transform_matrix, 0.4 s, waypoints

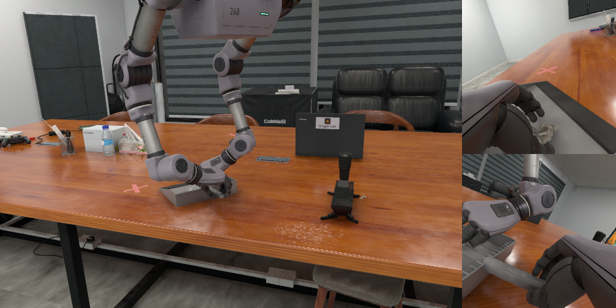R -82 4 807, -10 41 -91, 30 88 36, 20, tips 16 29 125, 22 64 125, 5 64 125, -12 62 122, -31 60 109. L -252 113 777, -41 12 -90, 50 86 -11, 44, tips 15 -17 125, 23 -76 126, 5 -76 126, -11 -40 66, -27 -37 59. Base. Camera 724 -779 1257, -66 70 -27, 73 68 -4
right matrix: -0.950 0.297 -0.099 -0.082 0.234 0.883 0.406 0.004 0.208 0.362 -0.909 0.807; gripper: 0.020; thumb: 0.016 0.029 0.125; index: 0.022 0.064 0.125; middle: 0.005 0.064 0.125; ring: -0.012 0.062 0.122; little: -0.031 0.060 0.109
left matrix: -0.767 0.495 -0.409 -0.252 0.493 0.862 0.119 0.113 0.411 -0.110 -0.905 0.777; gripper: 0.044; thumb: 0.015 -0.017 0.125; index: 0.023 -0.076 0.126; middle: 0.005 -0.076 0.126; ring: -0.011 -0.040 0.066; little: -0.027 -0.037 0.059
base: 0.000 0.000 0.000

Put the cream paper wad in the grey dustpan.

right matrix: -0.950 0.298 -0.097 -0.082 0.235 0.882 0.409 0.005 0.208 0.365 -0.907 0.807; gripper: 0.005; thumb: 0.016 0.040 0.122; index: 0.021 0.058 0.123; middle: 0.005 0.062 0.124; ring: -0.012 0.059 0.121
left matrix: -0.782 0.462 -0.418 -0.227 0.469 0.878 0.092 0.120 0.410 -0.124 -0.904 0.821; gripper: 0.054; thumb: 0.015 -0.013 0.125; index: 0.023 -0.081 0.126; middle: 0.005 -0.081 0.126
